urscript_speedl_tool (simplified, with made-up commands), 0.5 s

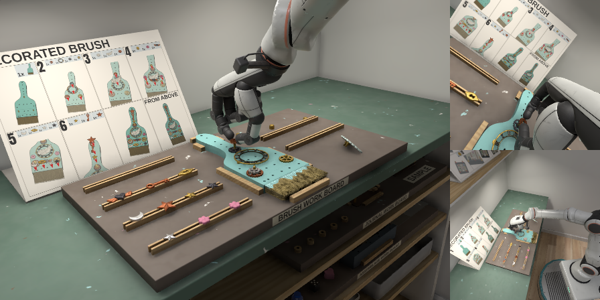R 8 346 812, -3 100 2, -64 -3 77, 3, tips 24 49 155, 25 83 157, 9 64 89, -14 61 79, -31 59 72. Base. Camera 1205, -2 41 91, 100 4 0

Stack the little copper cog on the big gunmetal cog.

speedl(in_tool([0.001, -0.001, 0.014, 0.00, 0.00, 0.00]), a=5)
rq_move(255)
set_thumb([0.000, 0.000, 0.000])
set_index([0.000, 0.000, 0.000])
set_middle([0.000, 0.000, 0.000])
set_ring([0.000, 0.000, 0.000])
set_little([0.000, 0.000, 0.000])
set_base([0.000, 0.000, 0.000])
